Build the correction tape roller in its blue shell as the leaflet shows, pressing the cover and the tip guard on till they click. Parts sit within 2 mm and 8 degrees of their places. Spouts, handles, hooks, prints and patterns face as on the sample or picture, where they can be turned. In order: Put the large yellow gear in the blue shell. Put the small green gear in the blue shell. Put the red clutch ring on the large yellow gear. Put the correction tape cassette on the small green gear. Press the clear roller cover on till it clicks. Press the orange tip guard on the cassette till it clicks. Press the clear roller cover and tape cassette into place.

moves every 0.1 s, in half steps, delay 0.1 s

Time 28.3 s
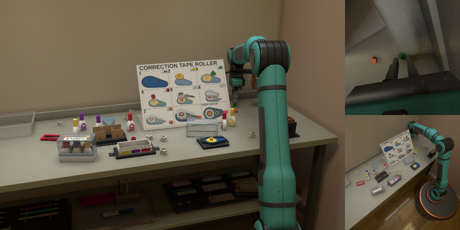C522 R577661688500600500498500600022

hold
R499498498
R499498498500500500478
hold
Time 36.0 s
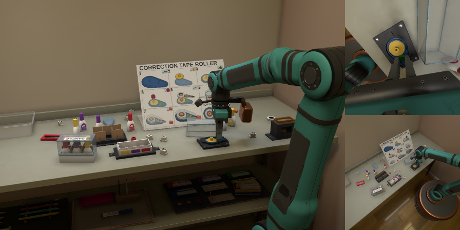C522 R546659583500600500496500600014

R474416501500498500500
R446412503500494500500
R417422505500492500500
R393444507498490501500
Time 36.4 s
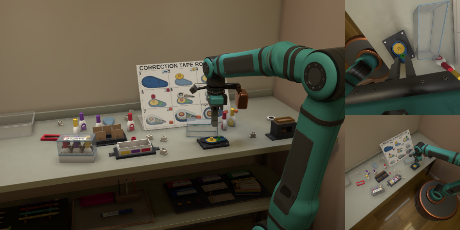C522 R539645584500600500494500600014

R383466508498490501518
R375482507499492503500
R374492508501492502500
R374498508501492502500
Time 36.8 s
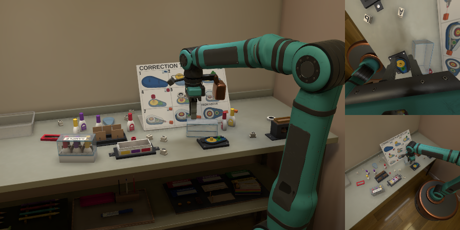C522 R517638586501600500488500599032

R374500508500490500500
R374500508499490503500
R374500508499490503500
R374506508499492503500
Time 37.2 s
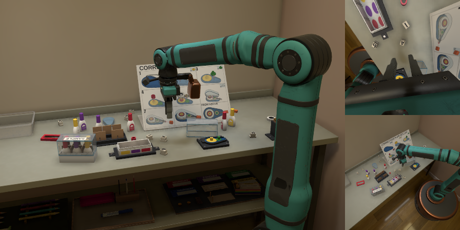C522 R493638588501600500482500598032

R376516509501492502500
R381532509501492502500
R391550506501490502500
R417572505498492501500
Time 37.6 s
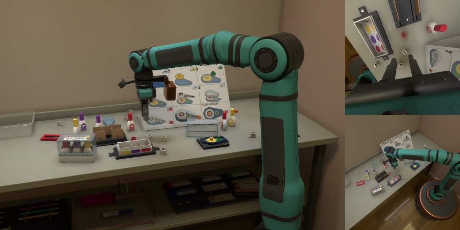C522 R470642590501600500477500597032

R444584504498494501500
R474572501
R491550500
R500524500501500502500
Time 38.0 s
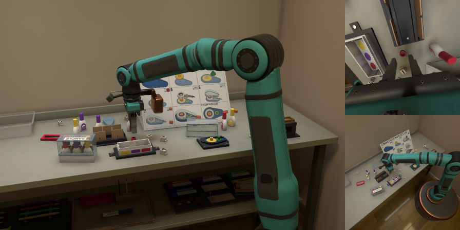C522 R460657590501600499473501596032

R502508499
hold
hold
hold
R502508499
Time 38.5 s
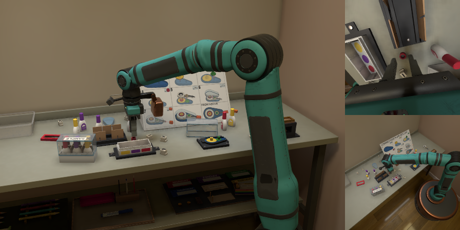C522 R459659590500600500473500596032

R502520499
R502528499
R502528499
R502518499
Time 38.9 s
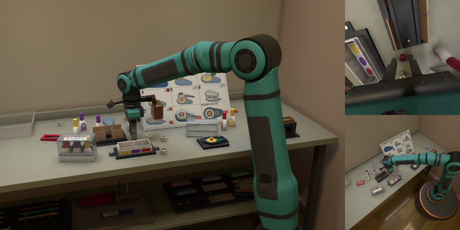C522 R459663590500600500473500596032

hold
hold
R502496499500500500477
hold
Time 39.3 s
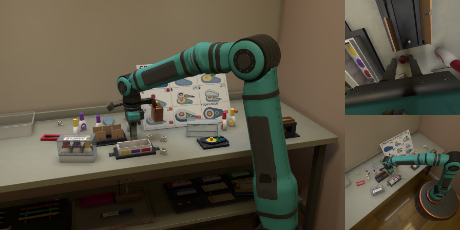C522 R459665590500600500473500596032

hold
hold
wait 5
R502484499
R504468500
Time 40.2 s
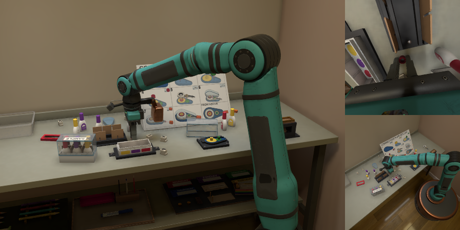C522 R459665590500600500473501596018

R511438499501492502500
R519414498501484502500
R539398493500474500500
R558398493500466500500
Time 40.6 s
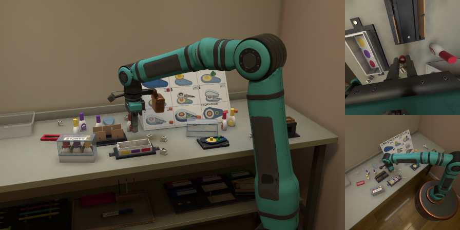C522 R462653590500600500467500594018

R584416490500462500500
R603434490500460500500
R615458487500460500500
R621476486502460499500
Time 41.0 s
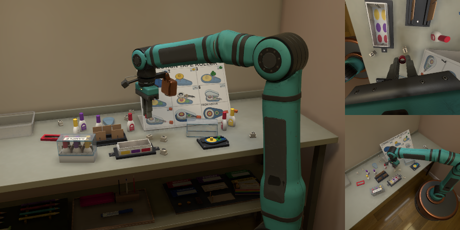C522 R478638588499600500444500583018

R623490485501460497500
R625496484501460497500
R626498486499460498500
R626500486500460500500
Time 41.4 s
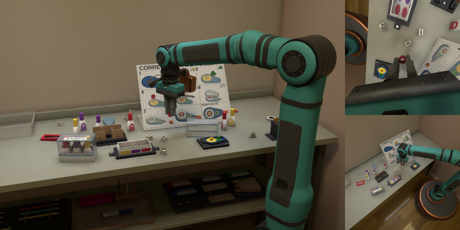C522 R501636586500600500424500565018

R623506485500460500500
R620516484502460499500
R615532487501460497500
R606550486501462497500
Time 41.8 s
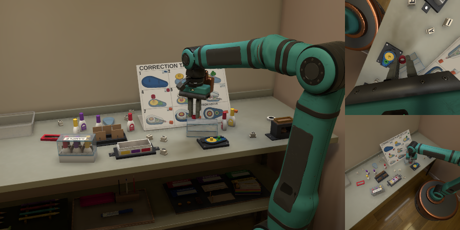C522 R524638583499600500410499543018

R582572491502468499500
R554582493502476499500
R527572496500486500500
R510550498
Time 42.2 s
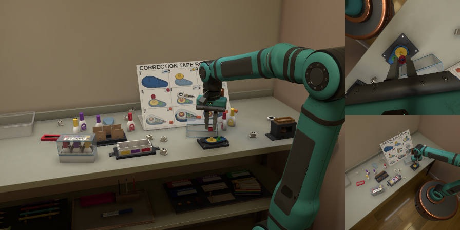C522 R538652581500600500403500525018

R504524498
hold
hold
R499498498
hold
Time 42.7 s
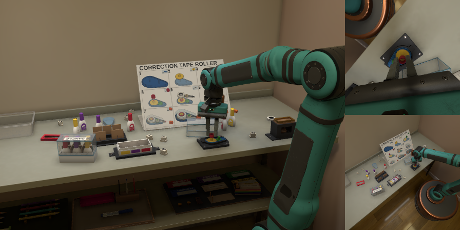C522 R539657581500600500403500523018

hold
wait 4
R502506499
R502512499
R502512499
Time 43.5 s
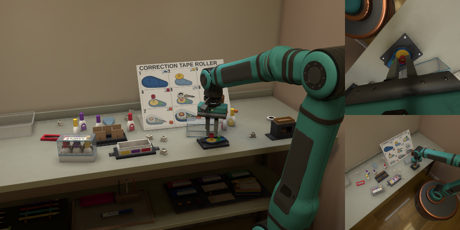C522 R538657581500600500403500524018

R502504499
hold
hold
R502510499
R502518499
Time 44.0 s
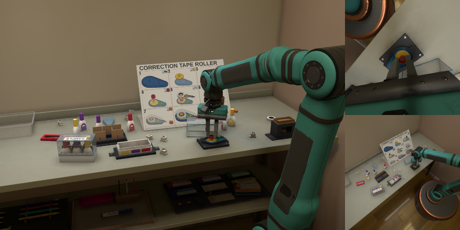C522 R539658581500600500403500524018

R501518497
hold
hold
R502502499
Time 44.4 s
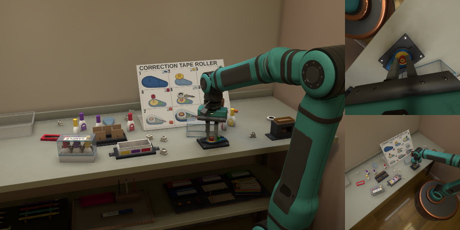C522 R539661581500600500403500524018

hold
R502502499500500500510
R502500499502500499504
hold
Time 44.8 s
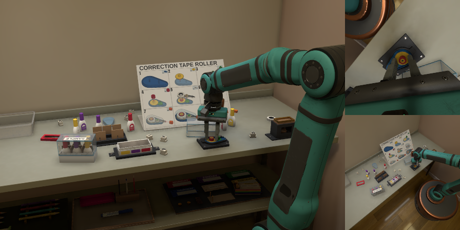C522 R539661581500600500403500524028

R499494498
hold
hold
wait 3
R502484499
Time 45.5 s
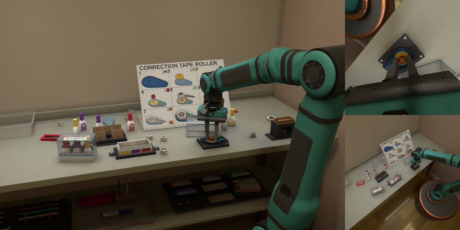C522 R538661581500600500403500524022

R504466500
R511438506500498500500
R522418514498496501500
R542414534500490500500
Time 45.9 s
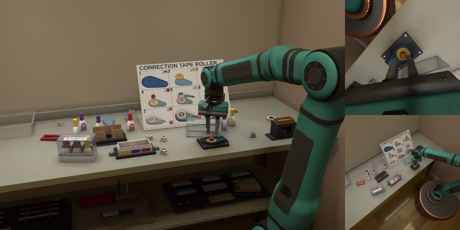C522 R540653582500600500403500523022

R563424550500486500500
R581444566499484498500
R590464575499484498529
R593482578500484500500
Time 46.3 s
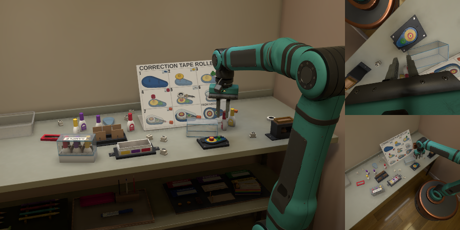C522 R552640592500600500401500514022

R596492579502484499500
R598498578502484499500
R599498580501484497500
R599500580499484498500
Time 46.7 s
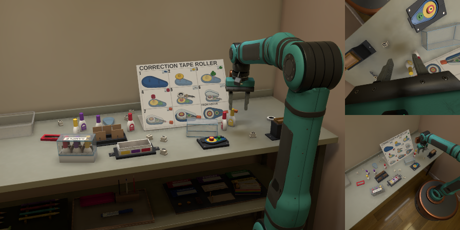C522 R570639607499600500400499504051

R596500579501484497500
R596500579502484499500
R596500579502484499500
R596508579500484500500
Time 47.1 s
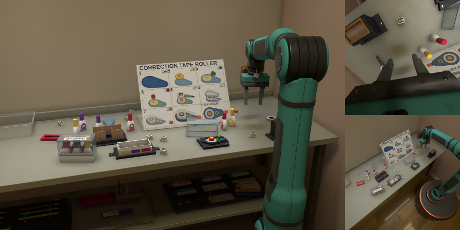C522 R588638622499600500400499493051

R595516577501484497500
R589534573501484497500
R581550566502484499500
R561572551500488500500
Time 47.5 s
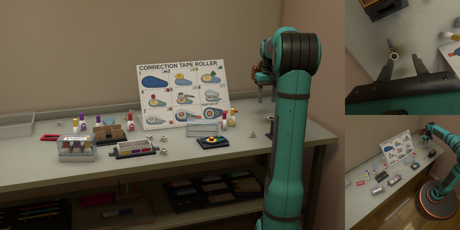C522 R606643637500600500402500483051

R542582534502490499500
R519572513
R507550501
R501522497
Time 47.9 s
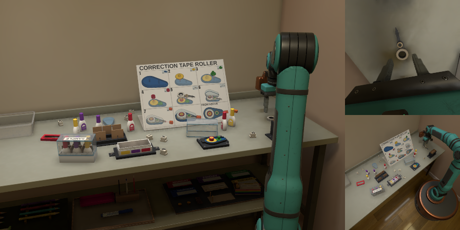C522 R613657643500600500403500477051

R499506498
hold
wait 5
R498496496
hold
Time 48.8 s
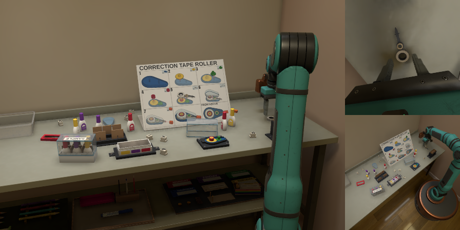C522 R613659643500600500403500477051

hold
R499498498
hold
R499500498
R501508497500502500500
R501518497
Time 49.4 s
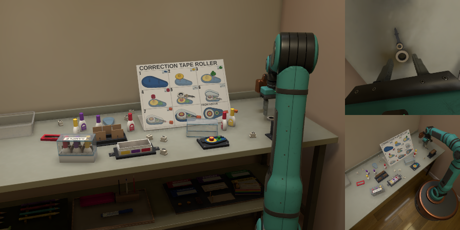C522 R613660643500600500403500477051

R502526499
R499526498
R499516498
hold
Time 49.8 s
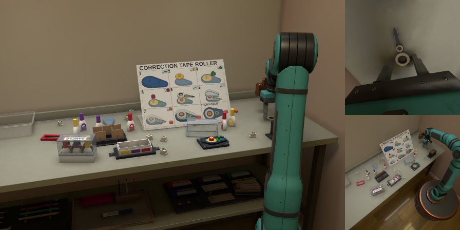C522 R613665643500600500402500478051

hold
R499496498500500500476
hold
hold
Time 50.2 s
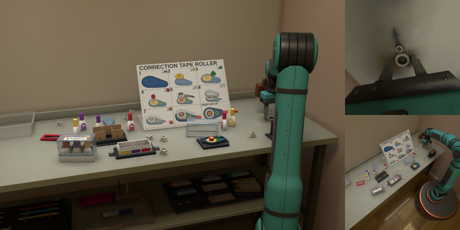C522 R613665643500600500402500478037

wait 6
R501486497
R499468498
R495440494500494500500
R488416488500484500500
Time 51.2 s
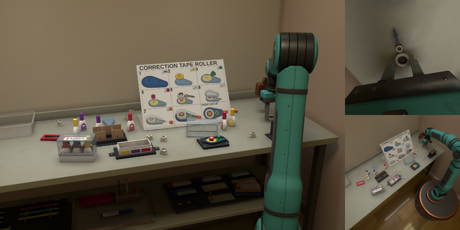C522 R613663643500600500402500478037

R475400474500470500500
R460398461500460500500
R445414444500452500500
R433432432500450500500
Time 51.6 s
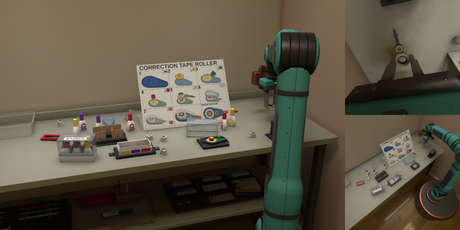C522 R609646639500600500408500462037

R426456420500450500500
R420472413500450500500
R420486409499450503500
R420494407499450503500
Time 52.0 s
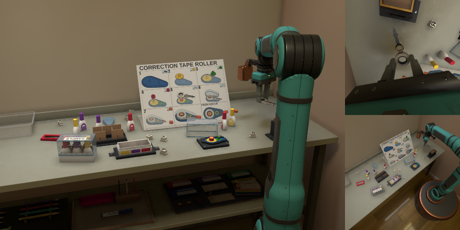C522 R595637626501600500425501434037

R420498407498450501500
R418500408500450500500
R417500411498450501500
R414500414499450503500
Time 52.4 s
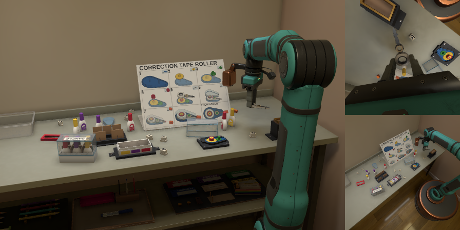C522 R580636609501600500451501413037

R409500418499450503500
R407502422499450503500
R401508429498450501500
R400520436498450501500
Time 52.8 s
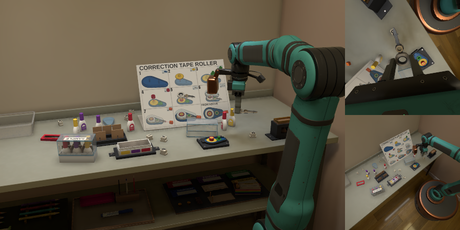C522 R563636593500600500482500402037

R401538449499450503500
R408556459499452503500
R429574471499462503500
R452582482501474502500
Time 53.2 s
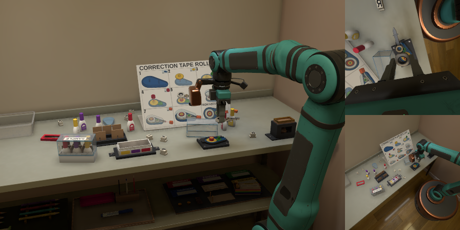C522 R545642583501600500515500401037

R476570491501486502500
R491548495
R499524498
hold
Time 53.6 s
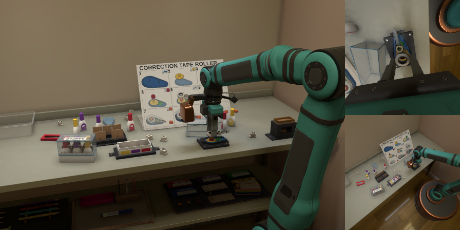C522 R538656581500600500528500404037

hold
hold
hold
hold
R502498499
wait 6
R502506499
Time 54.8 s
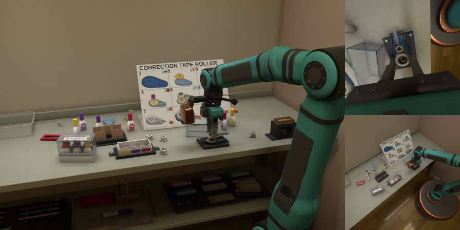C522 R538657581500600500527500404037

R502510499
R502510499
hold
hold
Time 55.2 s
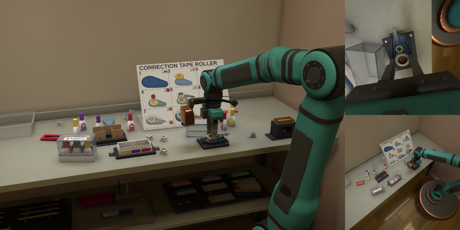C522 R539659581500600500527500404037

hold
R499508498
R499518498
R502516499
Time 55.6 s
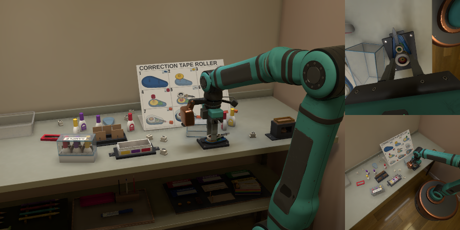C522 R538660581500600500527500404037

hold
hold
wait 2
R500500500500500500510
R500498500500500500506
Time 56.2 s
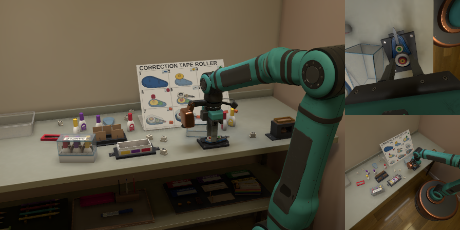C522 R539661581500600500527500404037

hold
hold
R501498497
hold
hold
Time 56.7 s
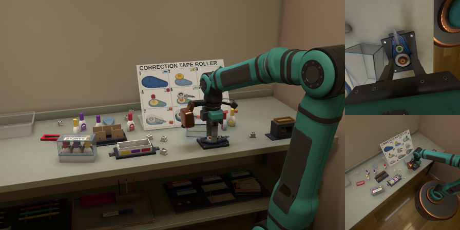C522 R538661581500600500527500404043

hold
R502484499
R499468498
R490440498500504500500
R475420498500508500500
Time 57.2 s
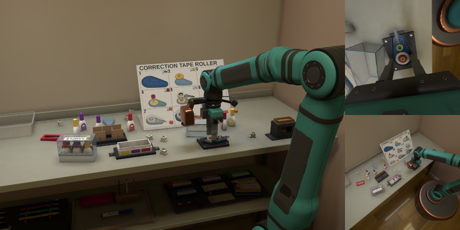C522 R538657581500600500527500404043

R448414502499518503500
R420424504499528503500
R398444508499534503500
R386462511500538504525
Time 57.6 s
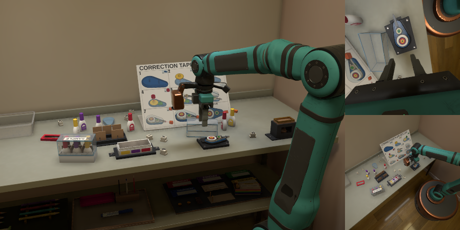C522 R527643582499600500514500401043

R381478515500538504500
R381488520500538504500
R381496524500538504500
R382498530501538506500
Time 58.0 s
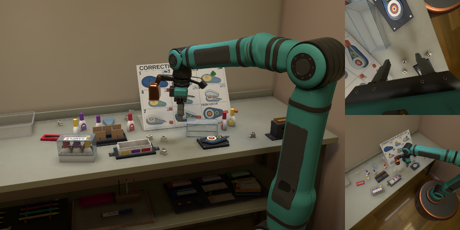C522 R505639586497600500489500401068

R383500537503540505500
R384500540503540505500
R387500546502538504500
R389498551502538504500
